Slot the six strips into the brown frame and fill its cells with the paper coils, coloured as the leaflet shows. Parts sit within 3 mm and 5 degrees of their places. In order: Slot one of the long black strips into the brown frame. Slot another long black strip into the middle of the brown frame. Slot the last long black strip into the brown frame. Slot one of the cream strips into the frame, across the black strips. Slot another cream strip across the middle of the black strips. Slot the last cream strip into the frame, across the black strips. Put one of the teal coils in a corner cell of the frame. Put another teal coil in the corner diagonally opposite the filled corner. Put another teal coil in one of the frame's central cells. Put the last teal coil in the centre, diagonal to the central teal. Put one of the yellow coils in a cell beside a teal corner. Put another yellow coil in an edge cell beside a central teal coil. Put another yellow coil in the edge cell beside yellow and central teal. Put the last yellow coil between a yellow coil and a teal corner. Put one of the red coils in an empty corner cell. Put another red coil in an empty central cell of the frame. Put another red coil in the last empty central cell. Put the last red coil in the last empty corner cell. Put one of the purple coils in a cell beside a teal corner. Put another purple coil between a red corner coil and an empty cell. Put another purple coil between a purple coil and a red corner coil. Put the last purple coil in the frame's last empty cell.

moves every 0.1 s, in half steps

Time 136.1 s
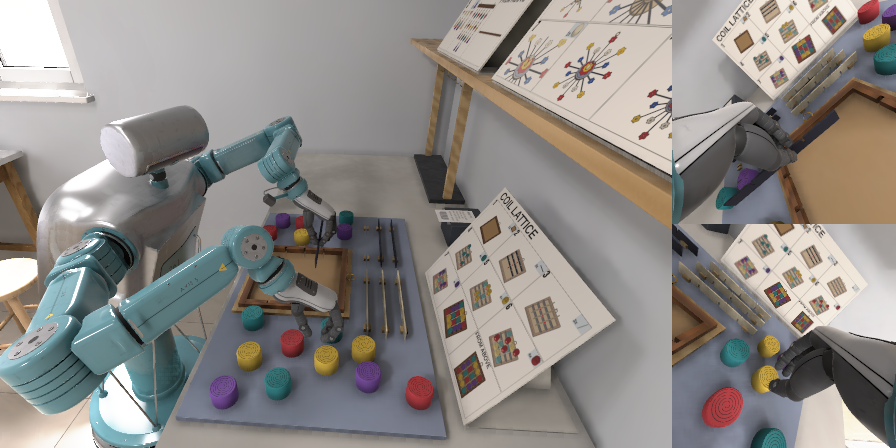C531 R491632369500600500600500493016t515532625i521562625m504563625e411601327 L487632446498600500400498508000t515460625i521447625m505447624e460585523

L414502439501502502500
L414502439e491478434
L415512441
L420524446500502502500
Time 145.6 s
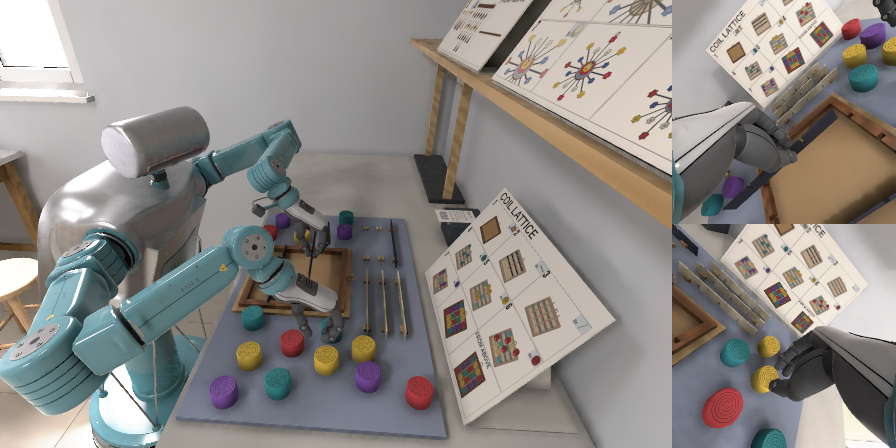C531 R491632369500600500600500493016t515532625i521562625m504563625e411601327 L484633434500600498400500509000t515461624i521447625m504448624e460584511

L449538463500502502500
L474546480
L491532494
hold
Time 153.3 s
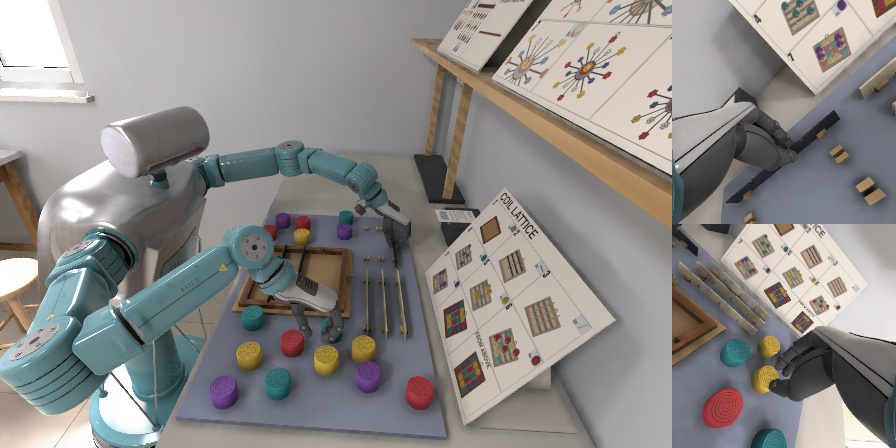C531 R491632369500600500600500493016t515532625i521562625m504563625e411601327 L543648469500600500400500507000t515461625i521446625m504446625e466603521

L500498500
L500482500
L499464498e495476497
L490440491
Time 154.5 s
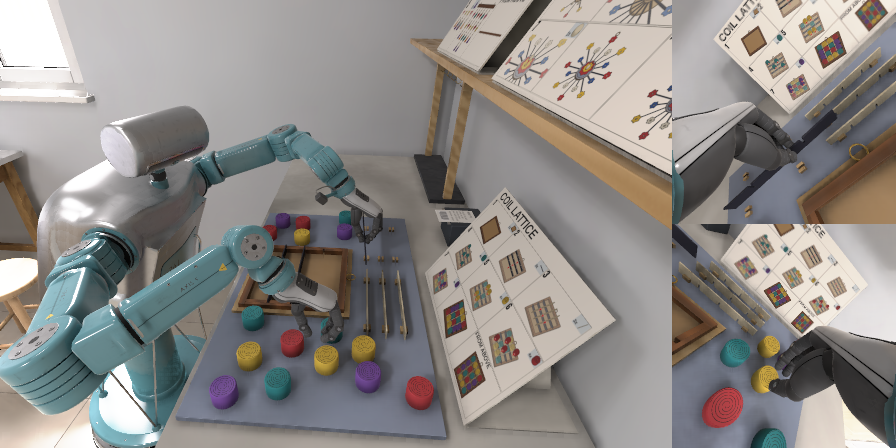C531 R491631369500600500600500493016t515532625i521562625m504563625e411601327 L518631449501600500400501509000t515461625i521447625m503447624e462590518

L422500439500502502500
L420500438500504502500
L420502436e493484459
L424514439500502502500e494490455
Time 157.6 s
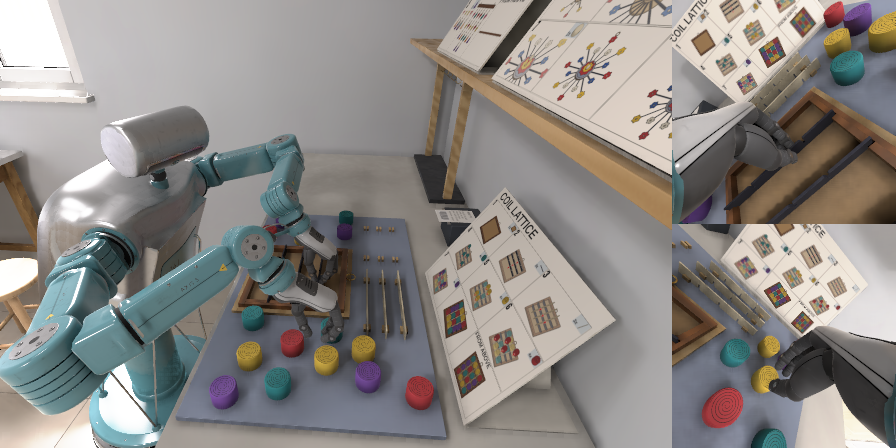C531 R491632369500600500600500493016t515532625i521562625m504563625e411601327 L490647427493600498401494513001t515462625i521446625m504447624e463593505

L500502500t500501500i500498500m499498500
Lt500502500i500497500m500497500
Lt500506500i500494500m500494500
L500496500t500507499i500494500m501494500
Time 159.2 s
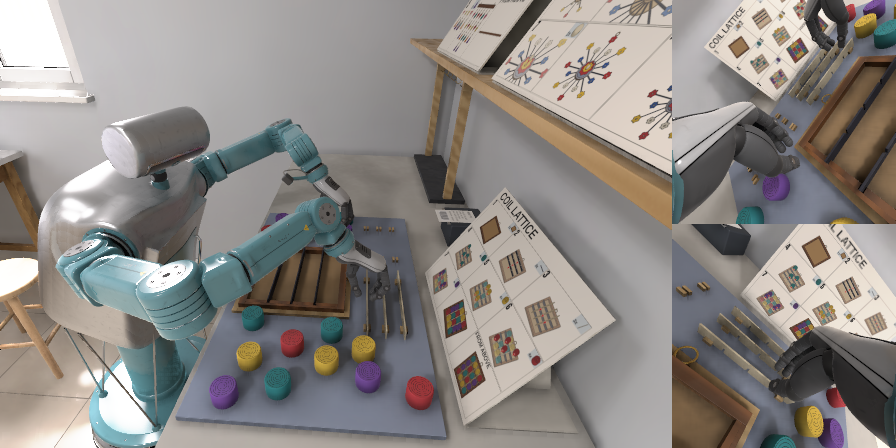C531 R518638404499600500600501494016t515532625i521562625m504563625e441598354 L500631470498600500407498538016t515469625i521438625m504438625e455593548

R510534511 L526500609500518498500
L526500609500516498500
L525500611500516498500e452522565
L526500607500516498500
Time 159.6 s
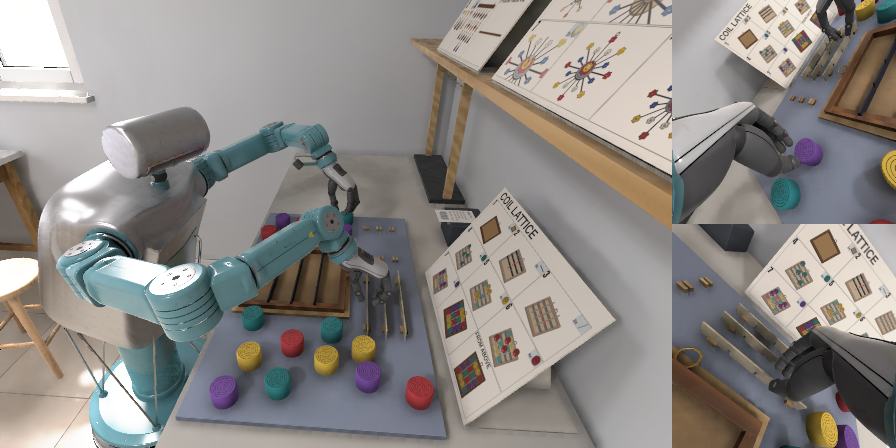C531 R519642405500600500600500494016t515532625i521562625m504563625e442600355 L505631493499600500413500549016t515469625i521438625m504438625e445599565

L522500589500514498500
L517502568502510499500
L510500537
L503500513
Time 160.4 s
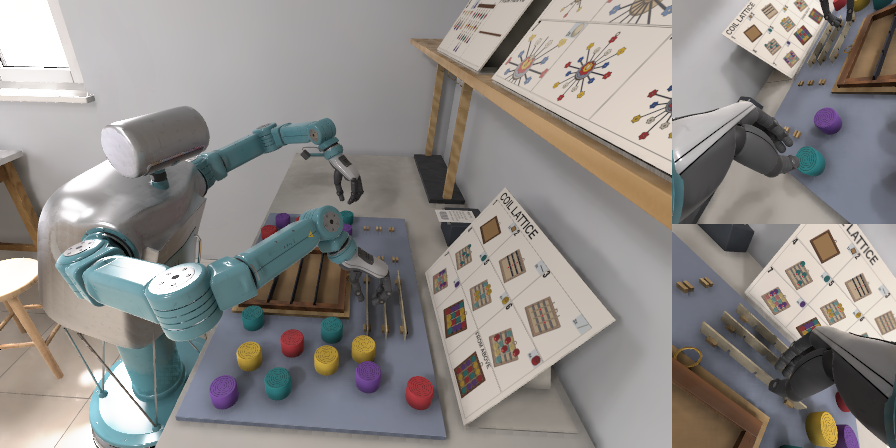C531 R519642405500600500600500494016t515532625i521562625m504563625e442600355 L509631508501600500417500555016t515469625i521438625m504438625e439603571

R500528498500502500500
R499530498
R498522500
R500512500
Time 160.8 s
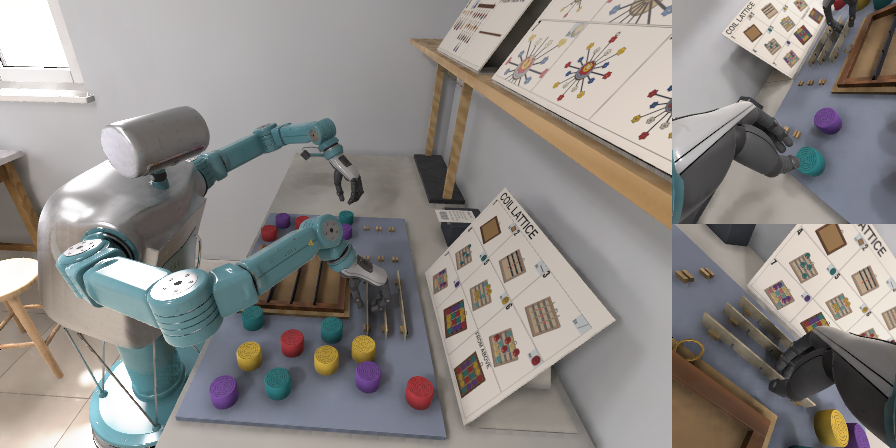C531 R519647405500600500600500493016t515532625i521562625m504563625e442602354 L509631508500600500417500555016t515469625i521438625m504438625e440603571

hold
hold
hold
Rt500504500i501497500m500497500
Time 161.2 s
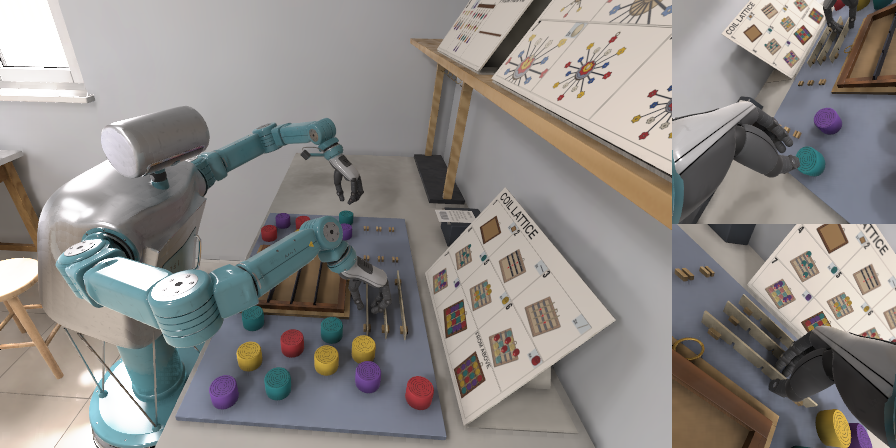C531 R519648405500600500600500493016t515532625i521562625m504563625e442603355 L509631508501600500417500555016t515469625i521438625m504438625e440603571

hold
Rt500504500i500497500m500497500
Rt501505500i499497500m500496500
Rt501506499
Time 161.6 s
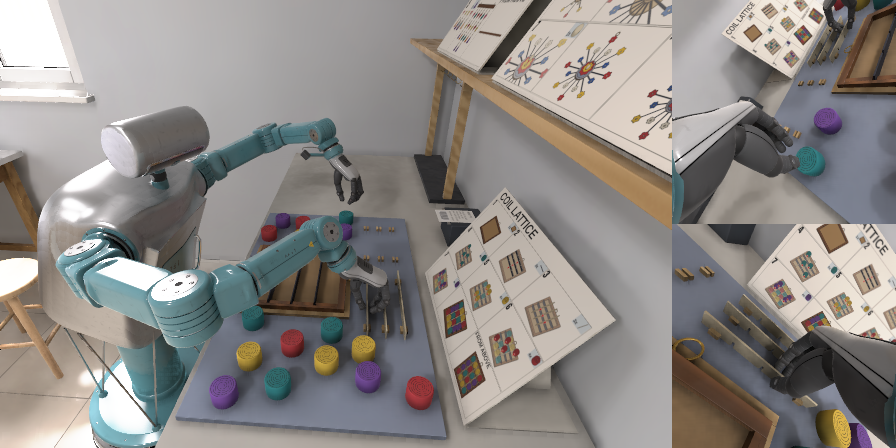C531 R519648405500600500600500493007t515536625i521559625m504559625e442603355 L509631508501600500417500555016t515469625i521438625m504438625e440603571

Ri500497500m500496499
Ri500497499m500495498
Rt500503499i500496499
Rt500505499i500496499m500495498
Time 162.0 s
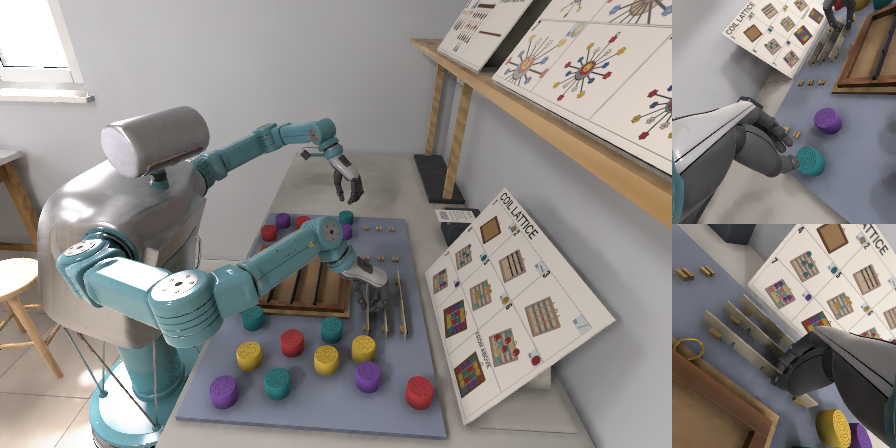C531 R519648405500600500600500493000t516539624i521555625m504555625e442603355 L509631508501600500417500555016t515469625i521438625m504438625e440603571

Rt500507499m500495498
Rt500507498
Rt500508497i499497499m501495497
R500496500t499506498
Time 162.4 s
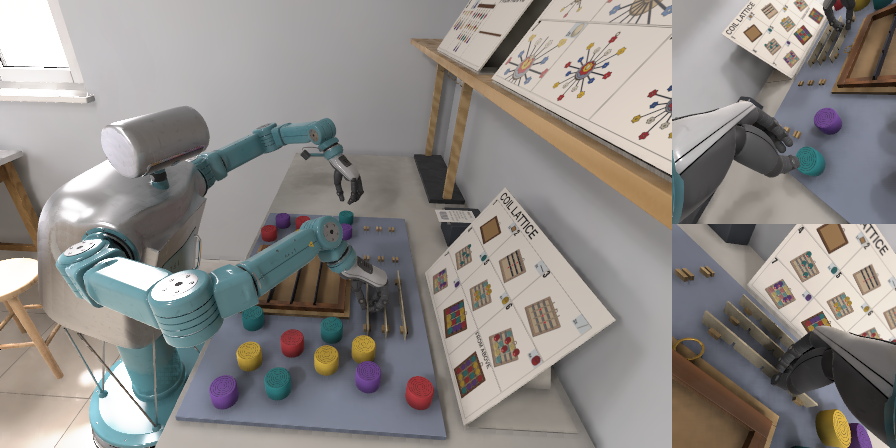C531 R519648405500600500600500493000t515540624i521554625m504554624e442603355 L509631508501600500417500555016t515469625i521438625m504438625e440603571

R500482500t499507497
R498464501500498500500
R492442508500488500500
R486430517500476500500
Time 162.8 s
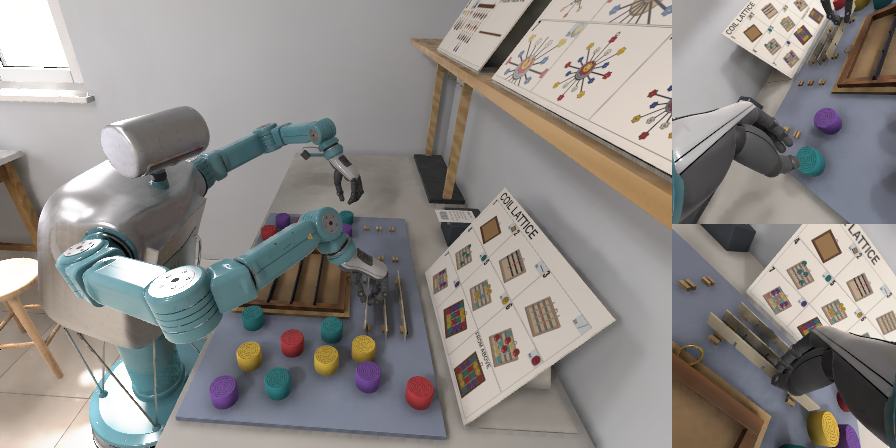C531 R518641406500600500600500496000t515540624i521554625m505553623e442600355 L509631508500600500417500555016t515469625i521438625m504438625e440603571

R476440531500462500500e491476496
R468460542500452502500e491484494
R462480549500446502500
R459492552500446502500
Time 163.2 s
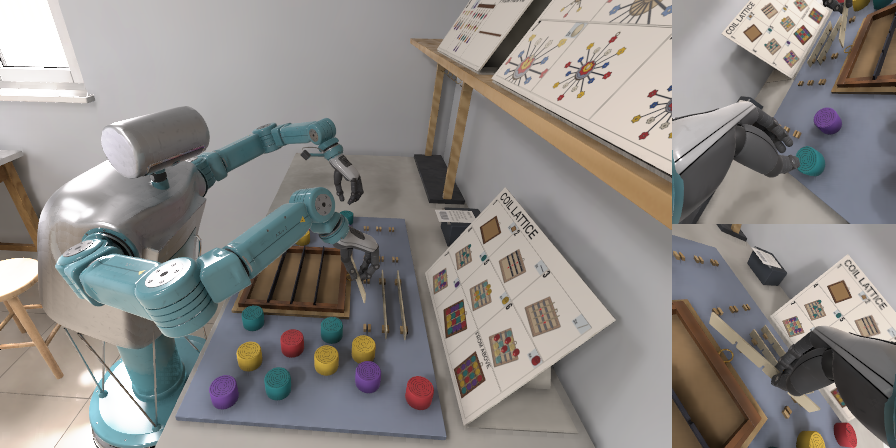C531 R512632414499600499596501528000t515540624i521554625m505553623e440597354 L509632508500600500417500555016t515469625i521438625m504438625e440603571

R456498555501446502500
R458500556501446502500
R459500554500446502500
R459500554500446502500
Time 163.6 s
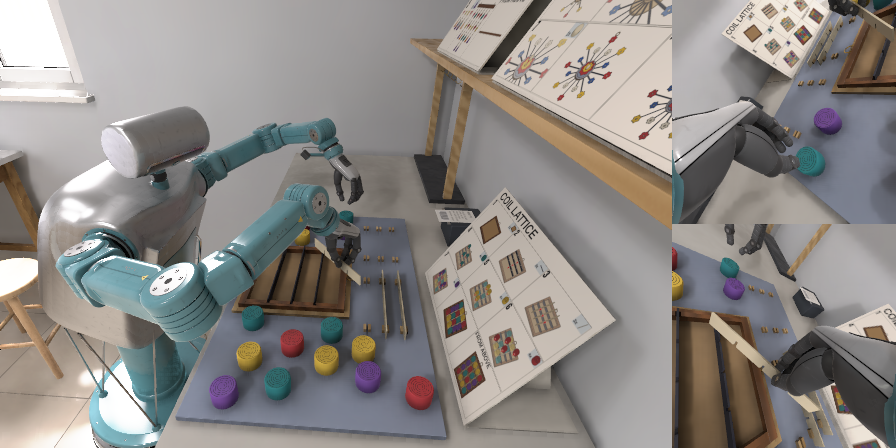C531 R503631425499600499577502563000t515540624i521554625m505553623e442600355 L509631508500600500417500555016t515469625i521438625m504438625e440603571

R457500554500446500500e512506517
R459502554500446500500
R459500554500446502500
R459502554498446501500
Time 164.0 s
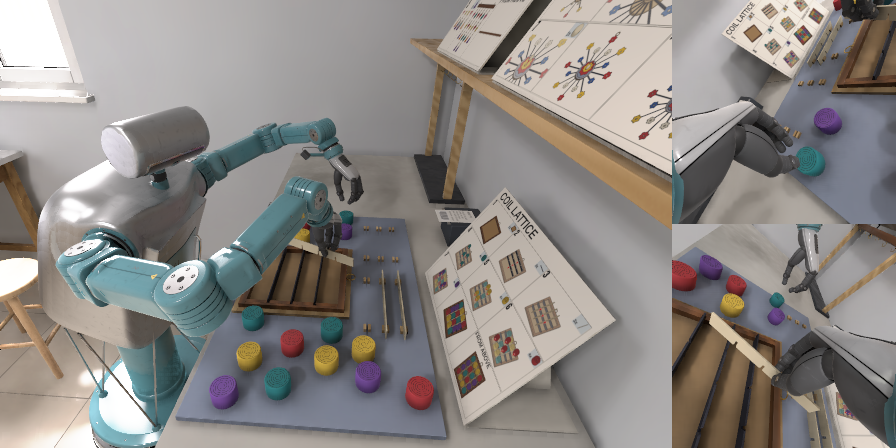C531 R494631437499600498547502588000t515540624i521554625m505553623e445602359 L509631508501600500417500555016t515469625i521438625m504438625e440603571

R457508552498446501500
R460514548500448500500
R471526538500456500500
R482532525500468500500e511516521
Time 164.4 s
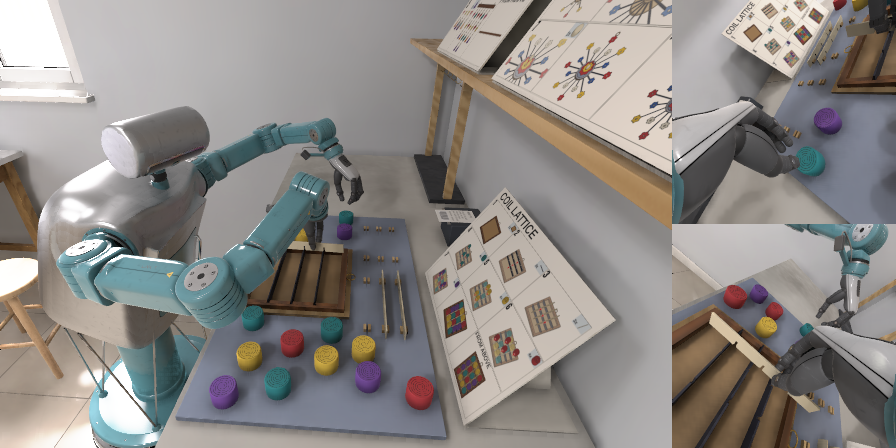C531 R486634447500600497511503599000t515540624i521554625m505553623e449606366 L509631508501600500417500555016t515469625i521438625m504438625e440603571

R491524512500482502500
hold
hold
hold
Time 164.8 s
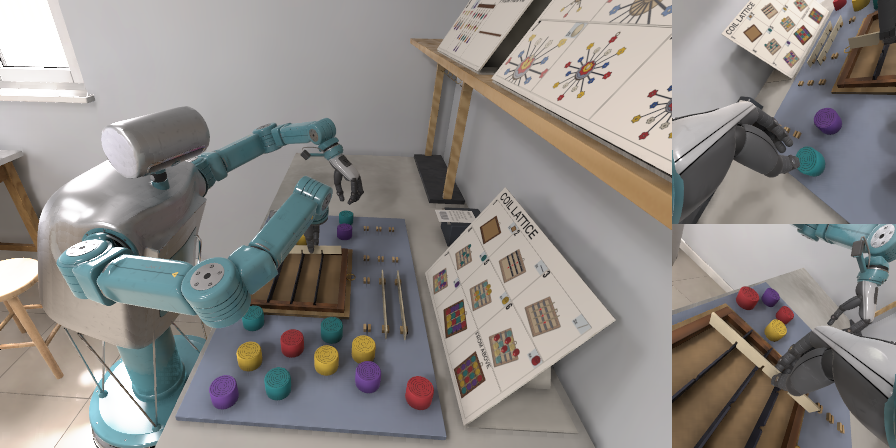C531 R484637448500600497503503600000t515540624i521554625m505553623e450607368 L509631508501600500417500555016t515469625i521438625m504438625e440603571

R500504498503496503500
R500508498506494508500
R503510497506492512500
R502508499506492512500
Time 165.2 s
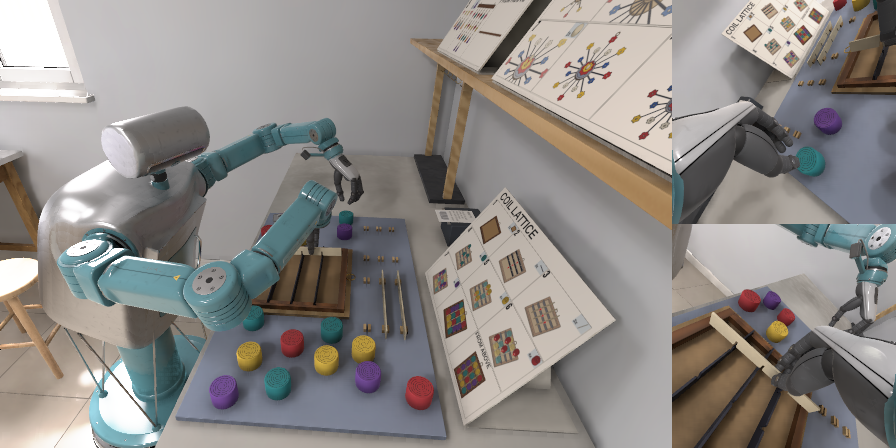C531 R484639448495600500499500600000t515540624i521554625m505553623e450609368 L509631508501600500417500555016t515469625i521438625m504438625e440603571

R500508498
R500508498
hold
R500502500
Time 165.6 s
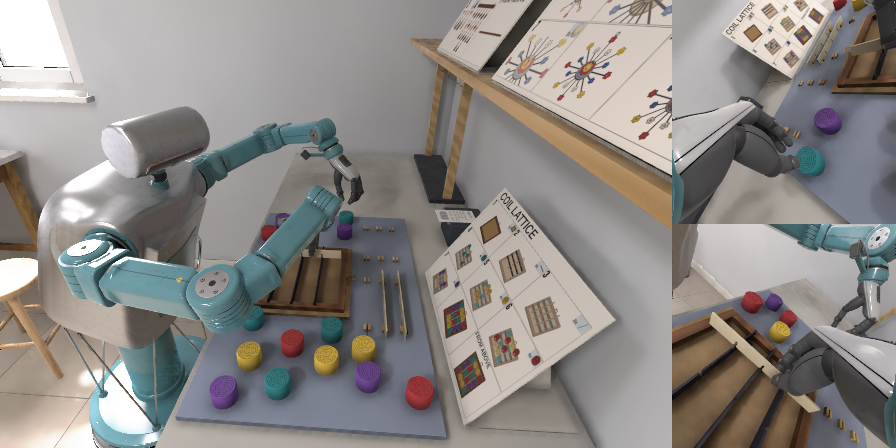C531 R484640448492600501497499600000t515540624i521554625m505553623e450611369 L509631508501600500417500555016t515469625i521438625m504438625e440603571

hold
hold
R500502500
R500504502
R500510502
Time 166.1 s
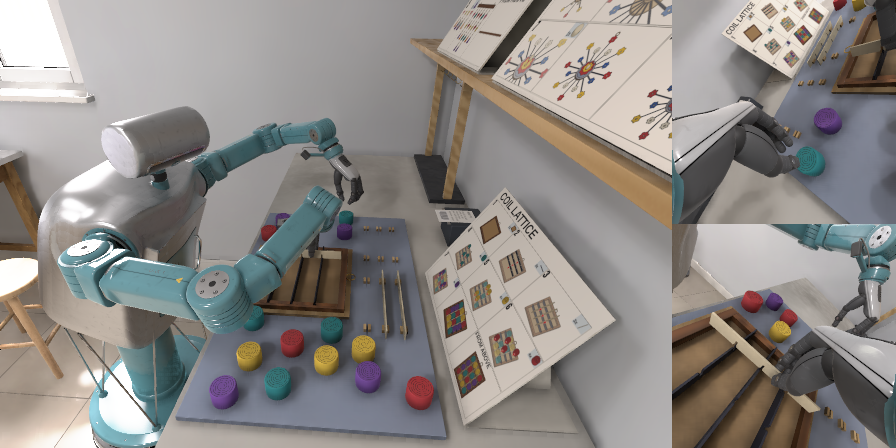C531 R484641448492600501497499600000t515540624i521554625m505553623e450611369 L509631508501600500417500555016t515469625i521438625m504438625e440603571

R500518500
R500522500
R500522500
R500520500500498500500
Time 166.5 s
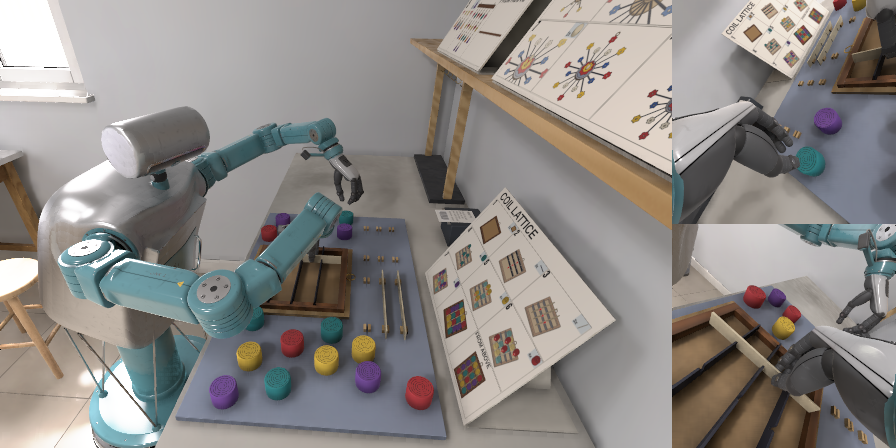C531 R484645448492600501497499600000t515540624i521554625m505553623e450614368 L509631508501600500417500555016t515469625i521438625m504438625e440603571

R500520500
hold
R500504500
hold
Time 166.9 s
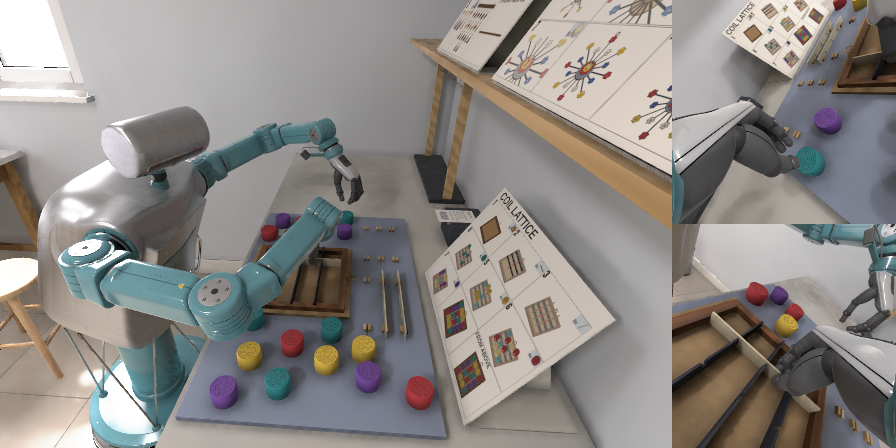C531 R484647448492600501496499600000t515540624i521554625m505553623e450615368 L509631508501600500417500555016t515469625i521438625m504438625e440603571

hold
Rt499501500i500499500m500499500
Rt500499500i500499500m500499500
Ri500501500m500501500
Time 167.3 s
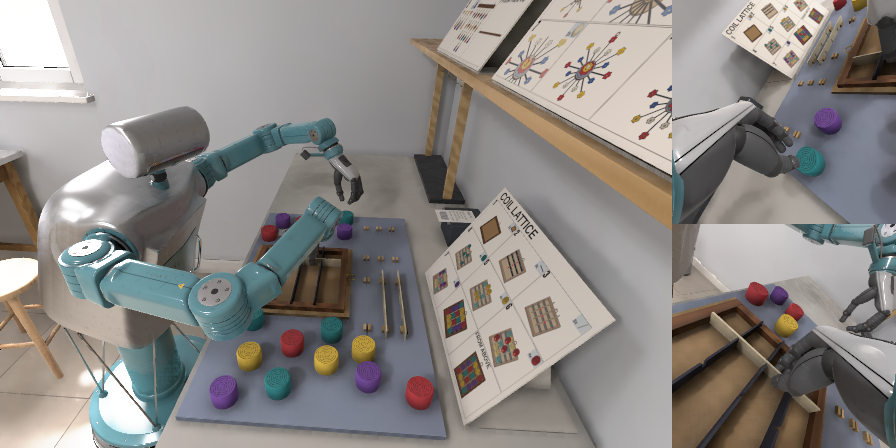C531 R484647448492600501496499600001t515538624i521555625m505553624e450615368 L509631508501600500417500555016t515469625i521438625m504438625e440603571

Rt500499500i500502500m500502500
Rt500498500i500503500m500503500
Rt500497500i500503500m500503500
Rt500495500i500505500m500505501
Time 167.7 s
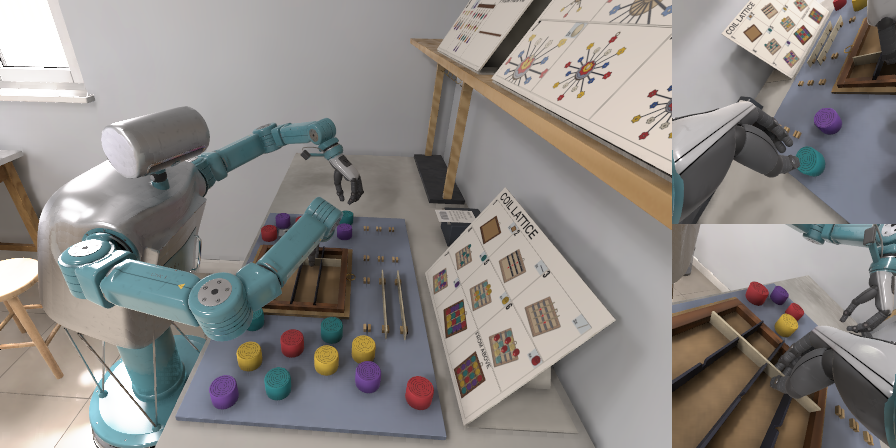C531 R484647448492600501496499600006t515536624i521558625m505557624e450615368 L509631508500600500417500555016t515469625i521438625m504438625e440603571

R500496500t500495500m500505501
R500482500500502500500i500503500m500504501
R500464498500504500500
R511446490500518500500m499502500e494464490
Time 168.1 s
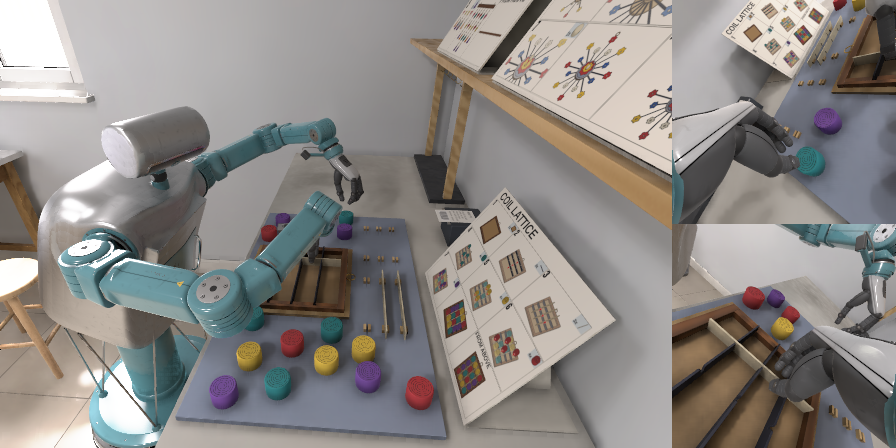C531 R485642448492600501499499600015t515532624i521562625m505561625e450613368 L509631508501600500417500555016t515469625i521438625m504438625e440603571

R522440476500532500500
R538456462499544498500
R549482450499552498500
R554496445499556498500
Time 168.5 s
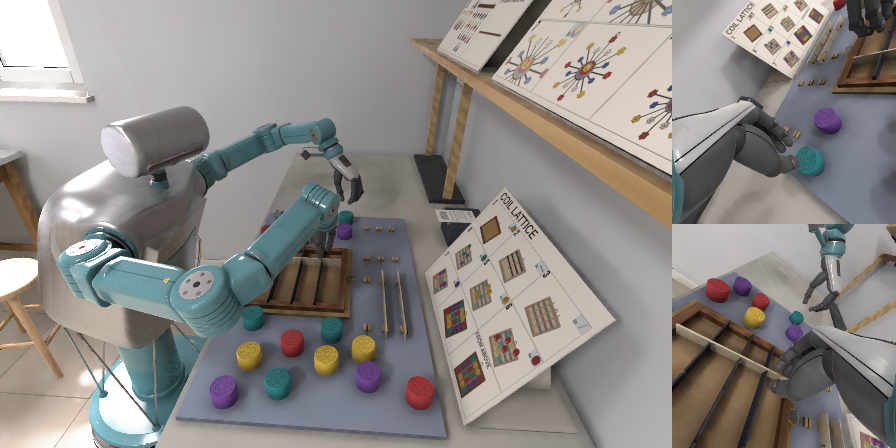C531 R493635439494600503532499595015t515532624i521562625m504563625e447607363 L509632508500600500417500555016t515469625i521438625m504438625e440603571

R554500445499556498500
R554498447499554498500e484480474
R556500445499554498500
R556500443499556498500
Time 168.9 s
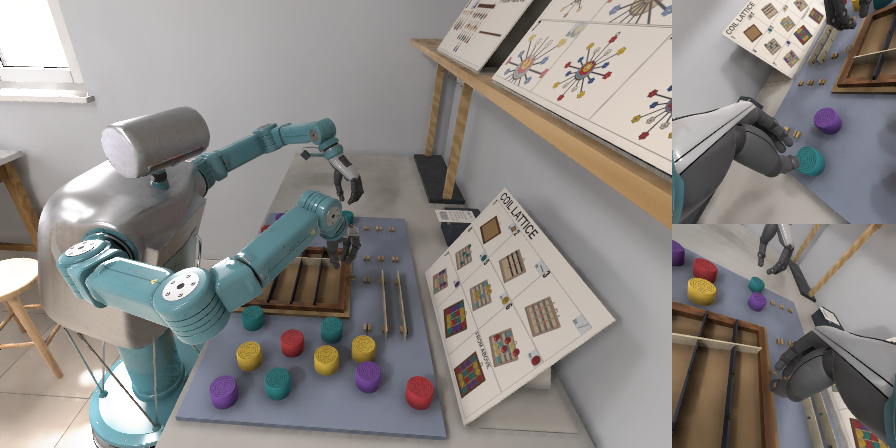C531 R505635428496600504567500574015t515532624i521562625m504563625e444604357 L509631508500600500417500555016t515469625i521438625m504438625e440603571

R554500445497556497500
R554500447497556497500
R555500447497554497500
R555500447496554499500e502482511
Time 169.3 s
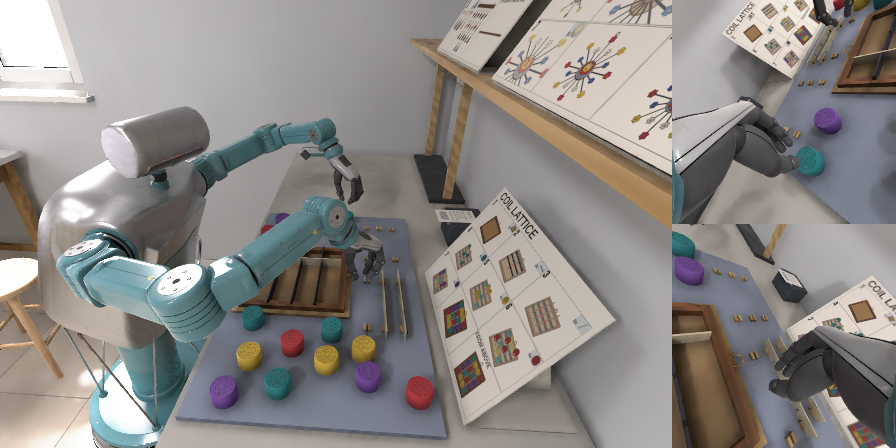C531 R517635416499600503591500541015t515532624i521562625m504563625e443601356 L509631508501600500417500555016t515469625i521438625m504438625e440603571

R554502447496556499500e503478515
R554510447496556499500
R548520452496552499500
R532536468498542500500
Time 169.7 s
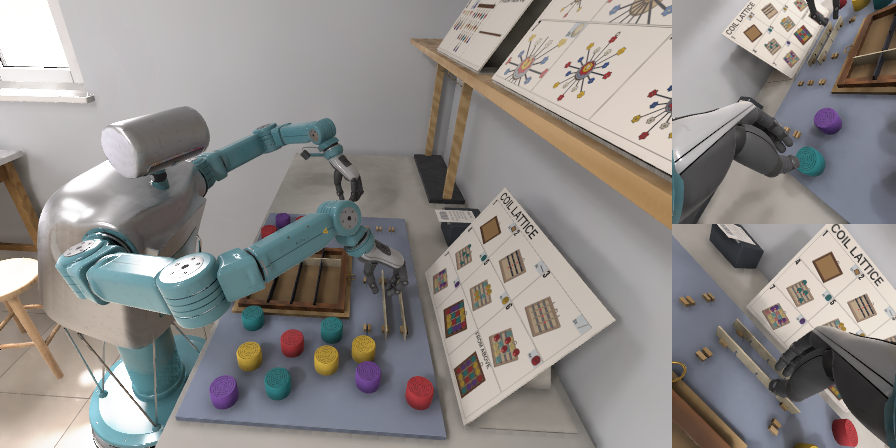C531 R527637405499600501600501504015t515532624i521562625m504563625e445598360 L509631508501600500417500555016t515469625i521438625m504438625e440603571

R516542485498532500500
R505530495
hold
hold
hold
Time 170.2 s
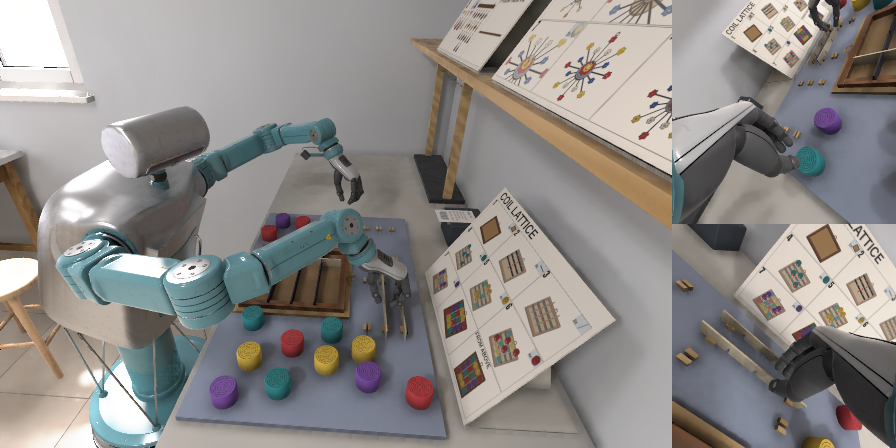C531 R529642404500600500600500493015t515532624i521562625m504563625e446600361 L509631508501600500417500555016t515469625i521438625m504438625e440603571

R502514500500502500500
R502526500
R500530502499500498500
R500522500
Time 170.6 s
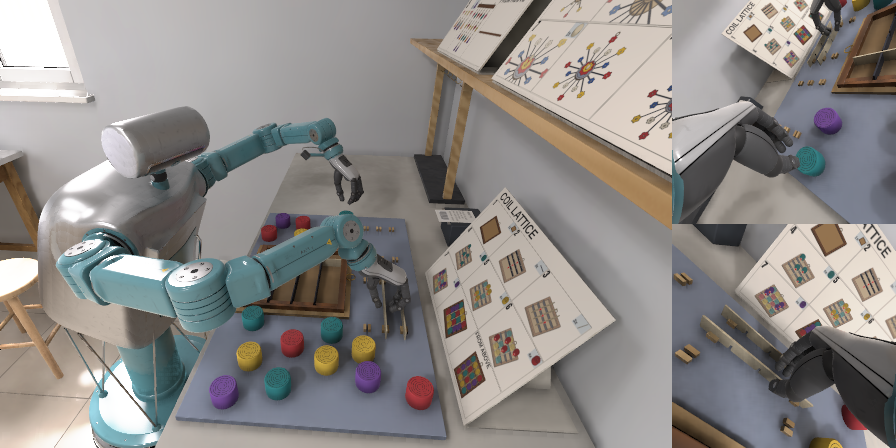C531 R529647404500600500600500493015t515532624i521562625m504563625e446602361 L509631508500600500417500555016t515469625i521438625m504438625e440603571

R500510500500500500500
hold
hold
hold
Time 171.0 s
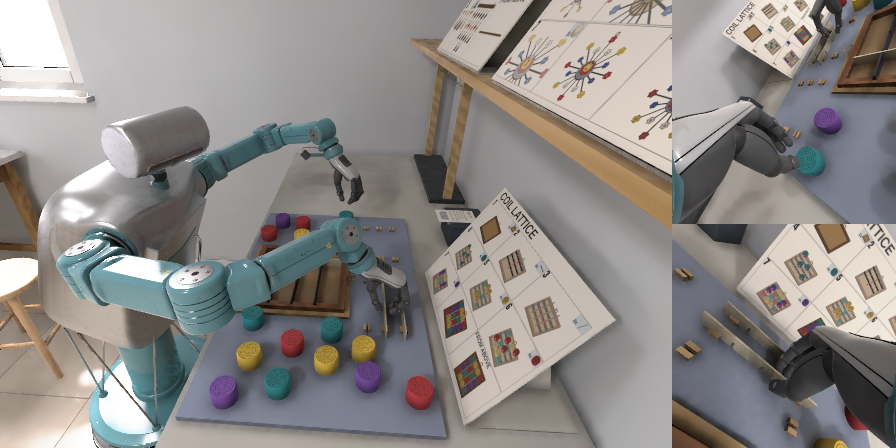C531 R529648404500600500600500493015t515532624i521562625m504563625e446603361 L509631508501600500417500555016t515469625i521438625m504438625e440603571

Rt500503500i501497500m500497500
hold
Rt500503500m500497500
Rt500504500i500497500m500497500
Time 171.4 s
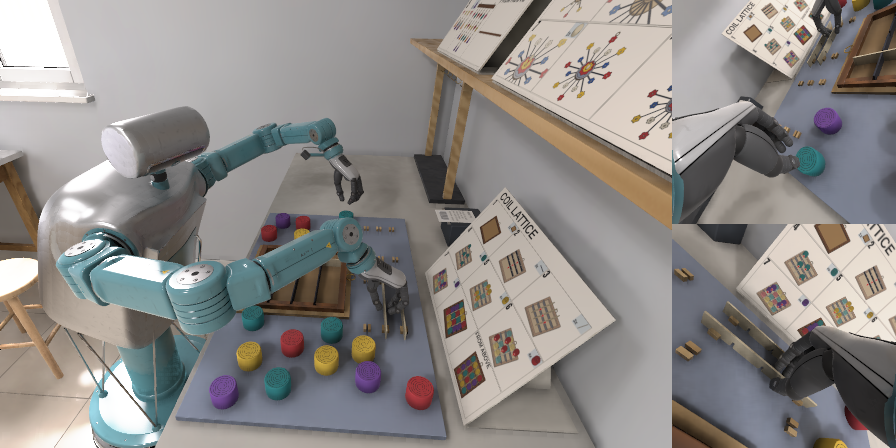C531 R529648404500600500600500493010t515534624i522559625m504560625e446603361 L509631508501600500417500555016t515469625i521438625m504438625e440603571

Rt500504500m500497500
Rt501505500i500497500m500497500
Rt501504500i500497500m500496500
Ri499496499m500496499
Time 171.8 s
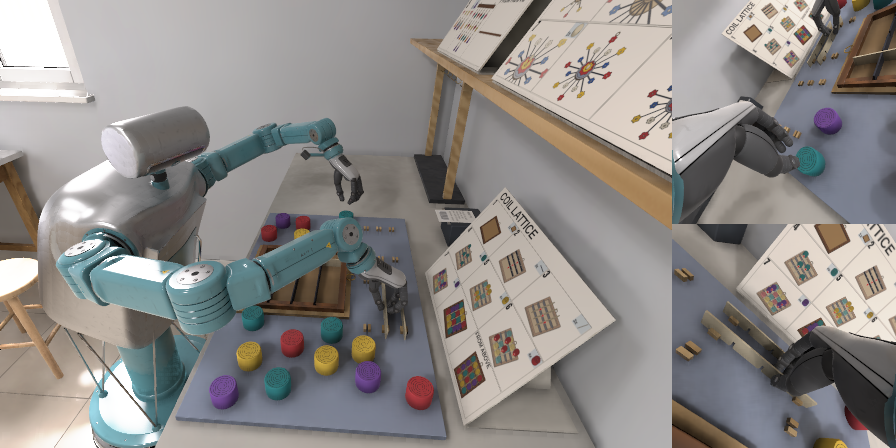C531 R529648404500600500600500493002t516539624i522556625m504556625e446603361 L509631508501600500417500555016t515469625i521438625m504438625e440603571

Rt500503499i499496499m501496498
Rt500504498i499495498m501495497
Ri500494498m501495498
Rt500507498i500494498
